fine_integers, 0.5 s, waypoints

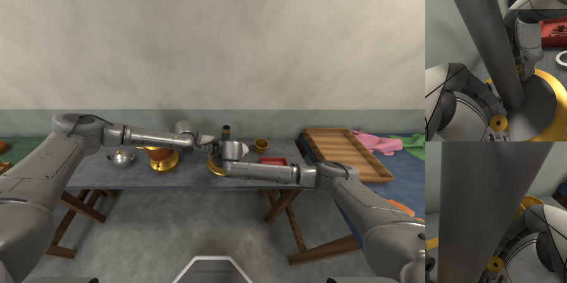R 638 -114 53, 21 17 -96, 65 -76 0, 16, tips 16 35 133, 25 65 135, 7 69 136, -11 61 131. L 639 -5 54, -20 -18 -96, -65 76 -1, 17, tips 16 -34 134, 25 -67 136, 7 -67 135, -11 -61 131. Base. Head 0 46. Camera 139 0 684, 69 0 -72, 0 -100 0
63784,-11392,5303,-28436,-10414,-3899,1577,1607,3509,13344,2533,6528,13498,692,6885,13583,-1149,6072,13128,63895,-547,5403,9935,-27104,1448,1682,1589,-3409,13363,2543,-6711,13586,696,-6711,13533,-1138,-6101,13097,0,0,0,2,7997

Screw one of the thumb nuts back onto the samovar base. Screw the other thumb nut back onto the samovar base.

63453,-11304,5319,-28260,-10865,-3842,1794,1605,3406,13358,2542,6635,13500,692,6998,13600,-1149,6222,13128,63811,-343,5439,10377,-26942,1501,1922,1593,-3318,13341,2555,-6835,13598,704,-6797,13550,-1138,-6251,13097,-4,3,2,5,7996
